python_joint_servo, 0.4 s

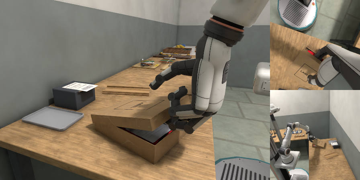R joints -74 36 93 -43 59 -100, 370 529 115, 85 -7 -53, -53 4 -85, 68, tips 21 21 177, 34 111 178, 9 111 178, -14 58 90, -31 56 81. Torso joints 500. Base. Camera 202 903 283, 54 -78 -33, -82 -57 1
arm.servo_j([-1.285, 0.625, 1.617, -0.750, 1.029, -1.745])
arm.gripper.move(0.068)
arm.move_thumb(0.021, 0.021, 0.177)
arm.move_index(0.034, 0.111, 0.178)
arm.move_middle(0.009, 0.111, 0.178)
arm.move_ring(-0.014, 0.058, 0.090)
arm.move_little(-0.031, 0.056, 0.081)
torso.move(0.500)
base.move(0.000, 0.000, 0.000)

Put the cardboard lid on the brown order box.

arm.servo_j([-1.191, 0.635, 1.550, -0.472, 1.078, -2.053])
arm.move_thumb(0.021, 0.022, 0.177)
arm.move_ring(-0.014, 0.057, 0.094)
arm.move_little(-0.030, 0.056, 0.084)
